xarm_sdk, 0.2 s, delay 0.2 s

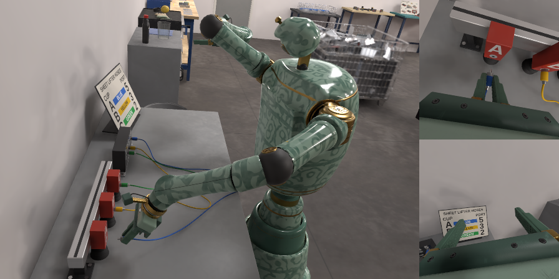R 286 -583 460, 83 -53 -16, -49 -84 25, 110. L 686 276 69, 55 -8 -83, -16 -99 -1, 14. Base. Camera 718 1018 813, -28 -83 -48, -96 26 10
right.set_servo_cartesian([286.5, -583.5, 460.3, 123.7, -72.9, 24.7])
right.set_gripper_position(850)
left.set_servo_cartesian([685.6, 276.1, 69.2, -179.7, -33.7, -9.3])
left.set_gripper_position(105)
base.move(0.0, 0.0, 0.0)

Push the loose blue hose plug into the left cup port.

right.set_servo_cartesian([286.2, -583.7, 460.4, 123.6, -72.9, 24.8])
left.set_servo_cartesian([687.2, 275.0, 67.3, -180.1, -33.8, -9.2])
left.set_gripper_position(0)
base.move(0.0, 0.3, 0.0)
